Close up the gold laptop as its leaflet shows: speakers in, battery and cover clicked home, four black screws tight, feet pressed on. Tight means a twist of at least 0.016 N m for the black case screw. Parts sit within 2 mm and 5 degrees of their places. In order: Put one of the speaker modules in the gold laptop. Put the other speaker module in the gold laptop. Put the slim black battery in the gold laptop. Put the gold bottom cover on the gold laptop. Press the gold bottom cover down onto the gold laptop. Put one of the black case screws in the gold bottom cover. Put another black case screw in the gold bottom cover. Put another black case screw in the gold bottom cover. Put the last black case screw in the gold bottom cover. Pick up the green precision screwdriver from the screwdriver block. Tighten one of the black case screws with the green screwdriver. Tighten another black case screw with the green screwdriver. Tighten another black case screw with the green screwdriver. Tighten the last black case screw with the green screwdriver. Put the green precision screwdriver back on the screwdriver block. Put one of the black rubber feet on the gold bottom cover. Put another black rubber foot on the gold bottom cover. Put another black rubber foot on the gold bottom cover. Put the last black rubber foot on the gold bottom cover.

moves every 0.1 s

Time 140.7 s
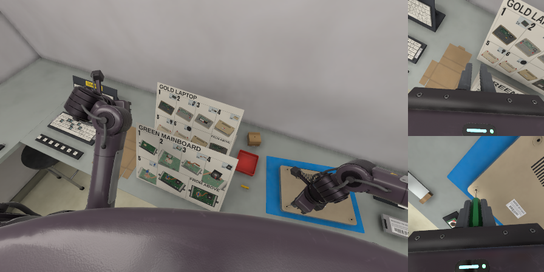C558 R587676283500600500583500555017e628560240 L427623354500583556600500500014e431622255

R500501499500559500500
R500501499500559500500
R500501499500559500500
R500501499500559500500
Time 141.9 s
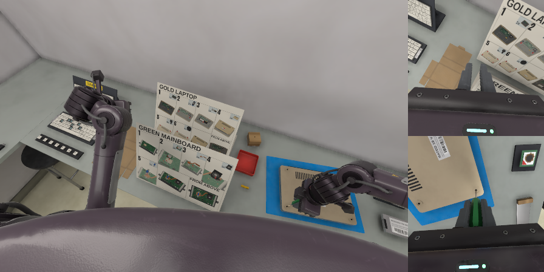C558 R587676283501600500449501414017e628561239 L427623354500583556600500500014e431622255

R499501499500559501500
R499501499500559500500
R499501499500559500500
R499501499500560500500
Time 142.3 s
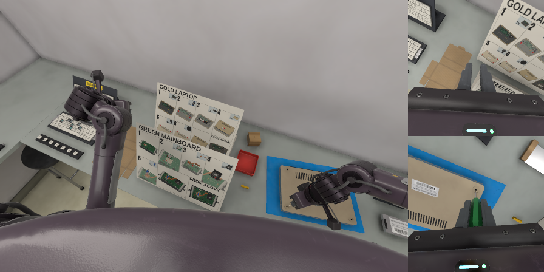C558 R587676283500600500401500486017e628562238 L427623354500583556600500500014e431622255

R499501499500560500500
R499501499500555500500
R499499499500534500500
R499496499500508500500
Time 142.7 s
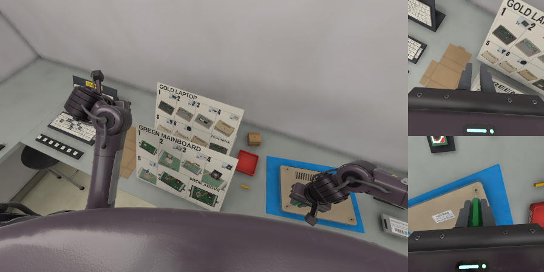C558 R587675283500600500411500546017e628562238 L426623354500583556600500500014e431622255

R500496499500478500500
R500498499500454500500e500497504
R499499498500444500500
R500499500500442500500
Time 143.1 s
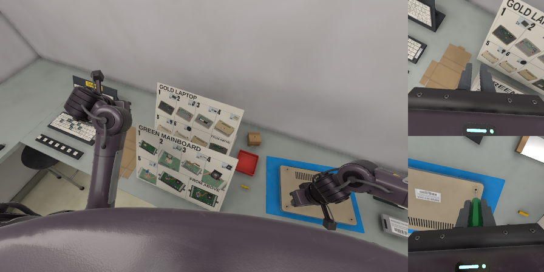C558 R587675283500600500402500479017e628561238 L426623354500583556600500500014e431622255

R500499499500442500500
R500499500500442500500
R500499499500442500500
R499499499500442500500
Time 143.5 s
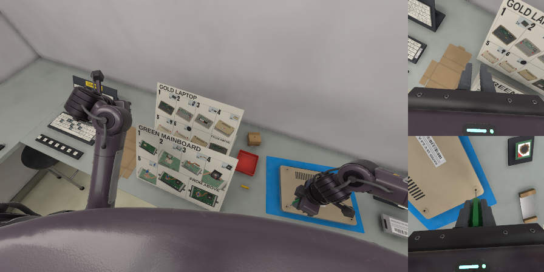C558 R587675283500600499455500411017e628561238 L426623354500583556600500500014e431622255

R499499500501442500500
R499500500501442500500
R499500500500442500500
R499499500500442500500
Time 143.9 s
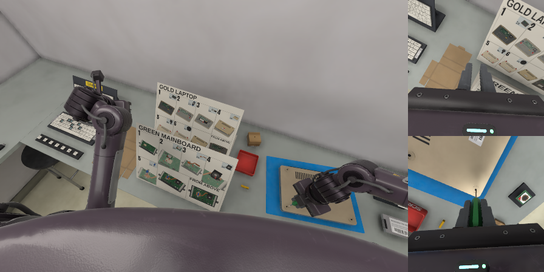C558 R587675283500600500542500409017e628561239 L426623354500583556600500500014e431622255

R499499500500442500500
R499499500500442500500e500498505
R499499500500442500500
R498499500501442500500
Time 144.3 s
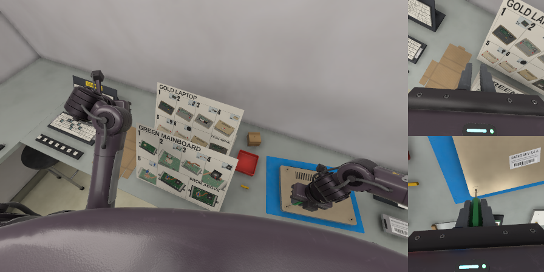C558 R587675284500600500597500476017e628560240 L426623354500583556600500500014e431622255

R498499498500442500500
R499499498500442500500
R499499499500442500500
R499500499500444500500
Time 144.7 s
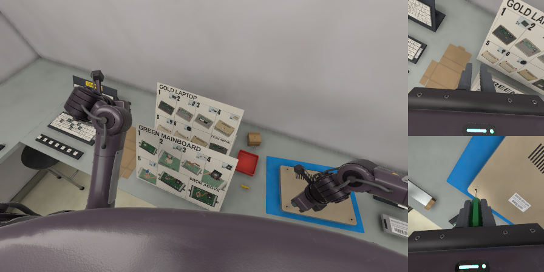C558 R587675283500600500580500560017e628560240 L426623354500583556600500500014e431622255

R498500499500450500500
R498501499500460500500
R499502498500477500500
R500502498500492500500
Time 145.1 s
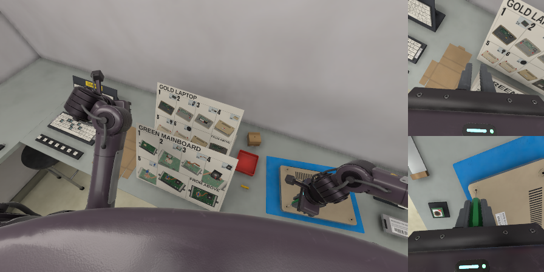C558 R587676283500600500542500591017e628561240 L426623354500583556600500500014e431622255

R499501499
hold
hold
R500501499500517501500
